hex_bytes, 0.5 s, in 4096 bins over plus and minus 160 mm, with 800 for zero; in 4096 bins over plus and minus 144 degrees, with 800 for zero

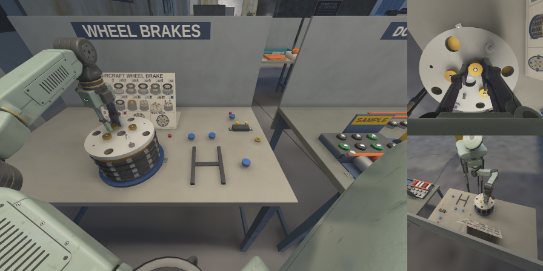R -351 327 458, 0 100 0, 33 0 95, 28. Base. Head -34 40. Camera 510, 0 64 77, 100 0 0

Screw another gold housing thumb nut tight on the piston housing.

81A80080F8007FEB97CEF800800800800800
